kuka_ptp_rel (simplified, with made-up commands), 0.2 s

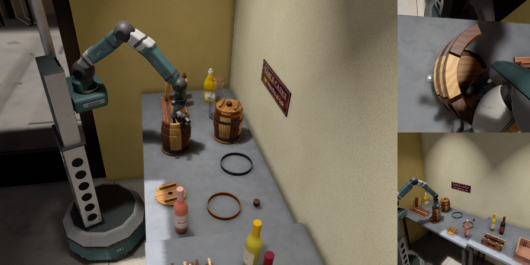R joints 44 43 97 40 -156, 434 -400 167, 23 -57 -79, -28 73 -62, 25, tips 16 18 107, 16 74 107, 6 43 71. Torso joints 781. Base. Camera -247 -1673 1169, 42 70 -58, 86 -51 1

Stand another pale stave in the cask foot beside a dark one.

GRIP(24.4)
SET_middle({middle_x 0.0, middle_y -0.1, middle_z 1.6})
